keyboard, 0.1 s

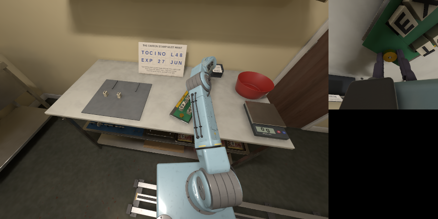R 297 609 736, 0 100 0, -94 0 -35, 27. Base. Camera 1451, 0 78 63, 100 0 0

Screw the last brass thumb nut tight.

> s1 e3 x5
